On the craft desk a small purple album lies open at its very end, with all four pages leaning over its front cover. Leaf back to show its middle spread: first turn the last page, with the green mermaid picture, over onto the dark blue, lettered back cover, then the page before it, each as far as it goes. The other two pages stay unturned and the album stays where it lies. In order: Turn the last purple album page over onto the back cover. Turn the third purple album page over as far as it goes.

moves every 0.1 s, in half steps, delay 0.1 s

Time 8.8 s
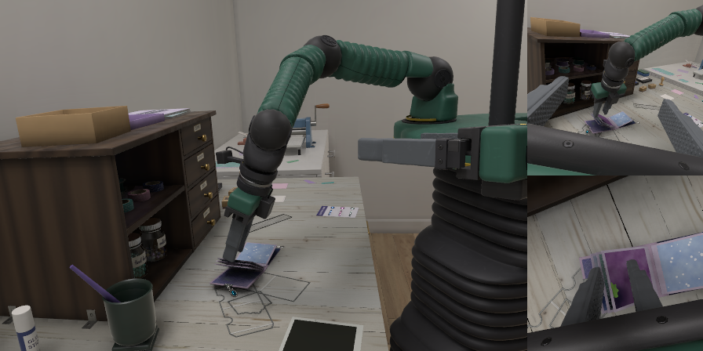C514 R479587439466593517534495594030e534493492 L539523372440508580580510559110e618465362

R502500506
R504498510
R504494510
R504490510502500500500
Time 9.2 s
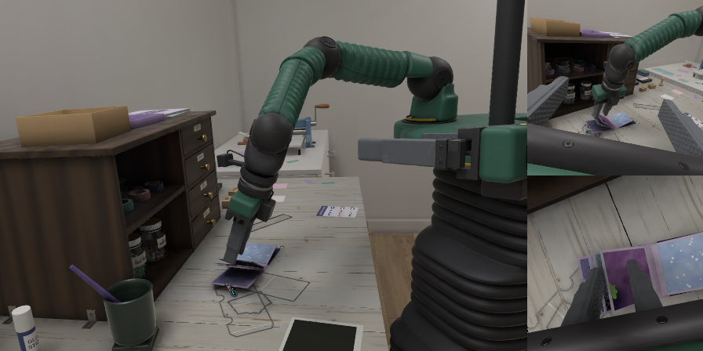C514 R479588439466593517534495594030e534493493 L539523372440508580580510559110e618465362

R505484512504500498500
R507480518508500498500
R507476522510500498500
R509474526510500496500
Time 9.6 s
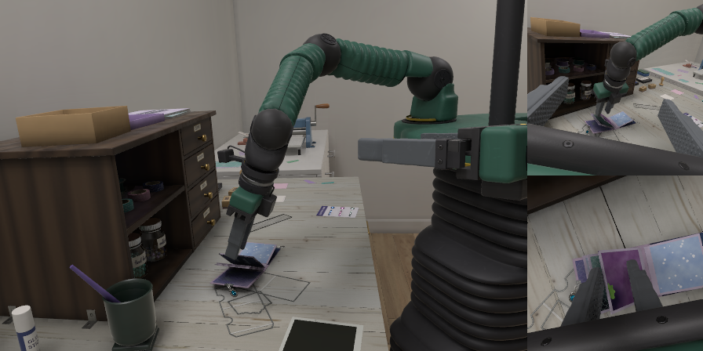C514 R480586442467592520534492594030e534491493 L539523372440508580580510559110e618465362

R511474529510502496500
R514476535510502498500
R516480543506500498500
R521486553
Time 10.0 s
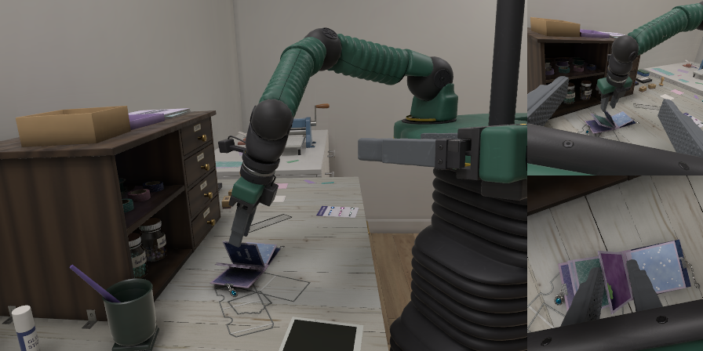C514 R482581447469591527534484593030e535488495 L539523372440508580580510559110e618465361

R523494559
R523504559
R521514555e496492540
R516524551
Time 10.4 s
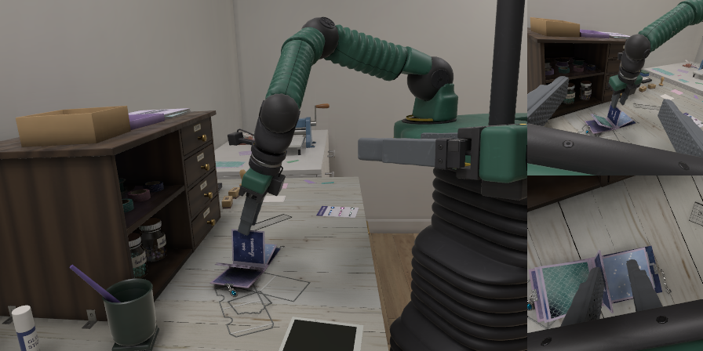C514 R487581458470591527533484593030e535481504 L539523372440508580580510559110e618465361

R516532547
R514538541
R514538531
R509532522
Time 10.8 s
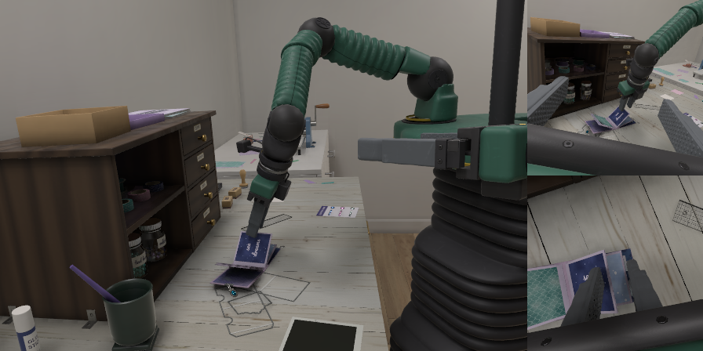C514 R490587468470591527533483593030e534481511 L539523372440508580580510559110e618465361

R505520514
R502512508
R502506506
hold
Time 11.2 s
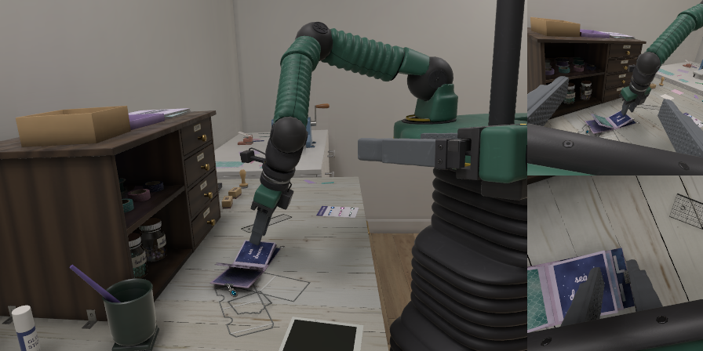C514 R491593471470591527534483593030e533484512 L539523372440508580580510559110e618465361

R502498502
hold
hold
hold
R502476500
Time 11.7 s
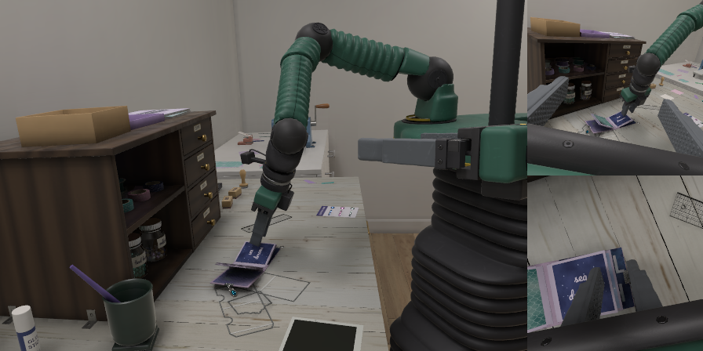C514 R491593471470591527534483593030e533484512 L539523372440508580580510559110e618465361

R506450496500500500520
R512420489
R515400483500500500540
R521392477500500500536
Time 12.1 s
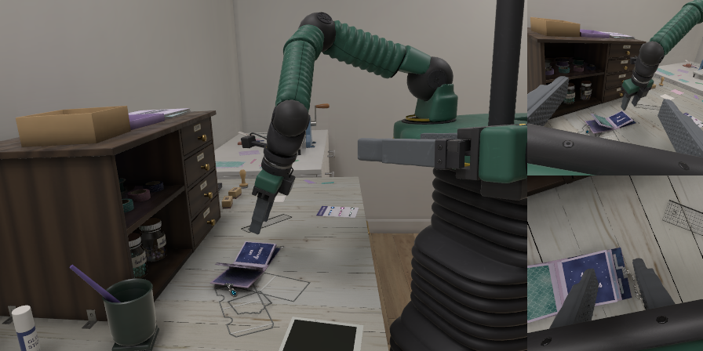C514 R492582469470591527533483593051e535478512 L539523372440508580580510559110e618465361

R525394473502500500540
R527406473502500500537e524464493
R525422475
R515454487500502498500
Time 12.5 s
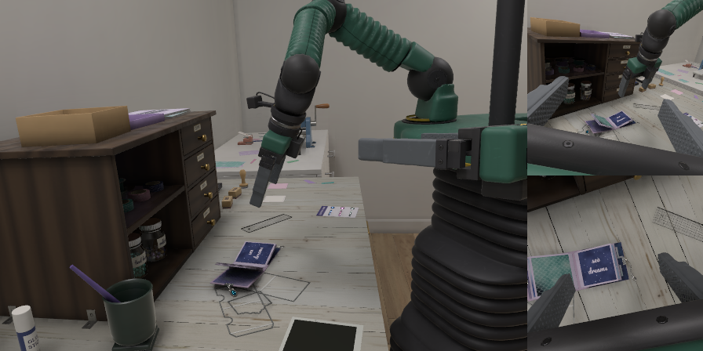C514 R497561463469591527533483593109e541467512 L539523372440507580580510559110e618465361

hold
hold
hold
R502496502
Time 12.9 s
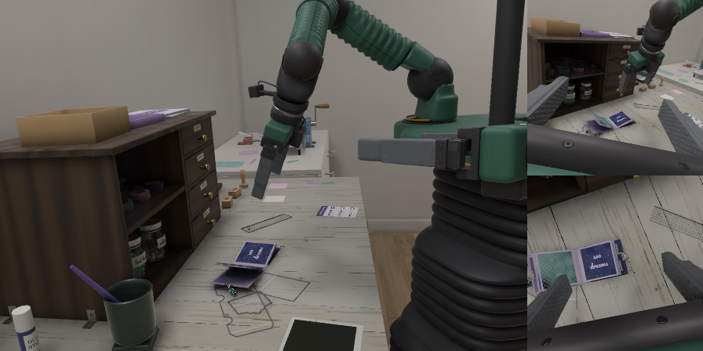C514 R498558462470591528534483593110e543465512 L539523372440508580580510559110e618465362

hold
hold
hold
R502496502
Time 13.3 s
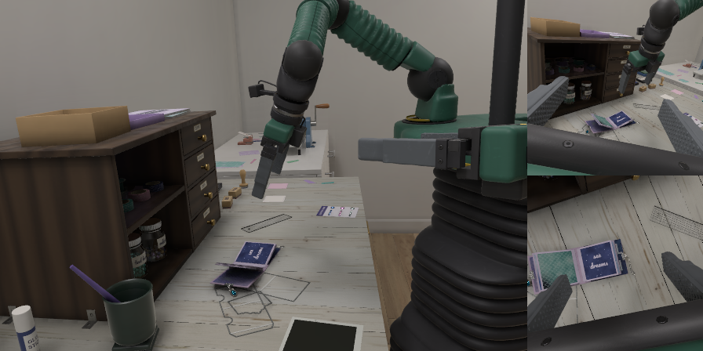C514 R498557462470591528534483593110e543465511 L539523372440508580580510559110e618465362

hold
hold
hold
R500498502
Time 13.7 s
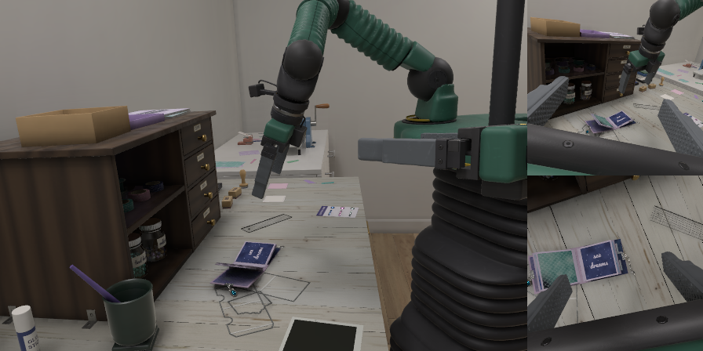C514 R499557462470591528534483593110e543465511 L539523372440508580580510559110e618465362

hold
hold
hold
hold
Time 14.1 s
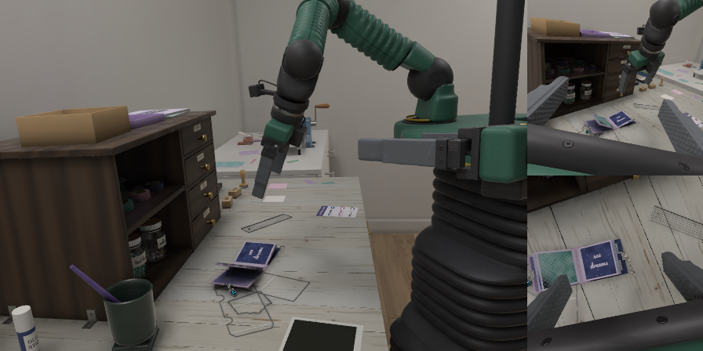C514 R499557462470591528534483593110e543465511 L539523372440508580580510559110e618465362

done
